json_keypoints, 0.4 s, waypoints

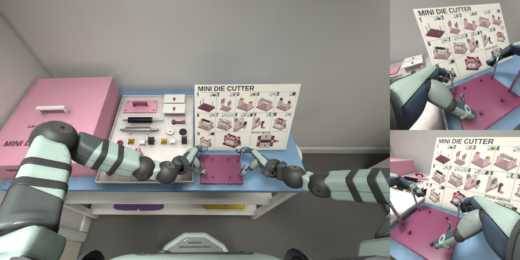R 433 -182 85, 4 71 -70, 100 -3 3, 81, tips 13 -10 103, 18 89 104, 4 90 105, -10 90 102. L 438 -43 87, 0 -66 -75, -100 4 -3, 81, tips 12 11 103, 17 -87 105, 4 -90 105, -11 -90 102. Base. Head 0 55. Camera 127 -2 741, 58 0 -82, -1 -100 0
{"right": {"points": [428.4, -267.1, 168.8, 382.8, -180.1, 83.4, 483.4, -183.0, 86.0], "thumb": [13.0, -10.2, 103.0], "index": [17.8, 89.3, 104.2], "middle": [3.7, 89.6, 105.2], "ring": [-10.2, 89.8, 102.3]}, "left": {"points": [438.0, 36.1, 177.2, 387.5, -41.6, 85.9, 488.0, -45.3, 88.8], "thumb": [12.3, 10.6, 102.8], "index": [17.4, -86.9, 104.9], "middle": [3.8, -89.7, 105.1], "ring": [-10.7, -90.2, 102.1]}, "base": [0.0, 0.0, 0.000], "head": [-0.006, 0.954]}

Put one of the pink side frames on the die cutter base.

{"right": {"points": [427.9, -266.6, 223.9, 382.4, -179.6, 138.5, 482.9, -182.5, 141.2], "thumb": [13.0, -10.3, 102.9], "index": [17.8, 88.7, 104.1], "middle": [3.8, 90.1, 104.5], "ring": [-10.1, 89.7, 102.3]}, "left": {"points": [437.6, 36.8, 232.1, 387.1, -40.9, 140.8, 487.6, -44.6, 143.7], "thumb": [12.3, 10.7, 102.8], "index": [17.5, -89.6, 103.8], "middle": [3.8, -89.4, 104.5], "ring": [-10.6, -90.3, 102.1]}, "base": [0.1, 0.1, 0.000]}
